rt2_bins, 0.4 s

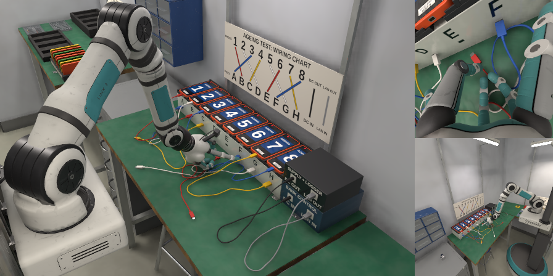R 607 276 29, 67 11 -73, -71 -20 -68, 17, tips 0 -17 147, 112 -36 130, 10 13 147, -10 13 146, -112 -36 130. Base. Camera 34 -646 861, 43 71 -57, 85 -52 -1

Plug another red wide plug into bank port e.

0 130 130 133 132 128 135 212 128 127 128 128 128 128 129 130 128 127 129 128 128 128 128 128 128 128
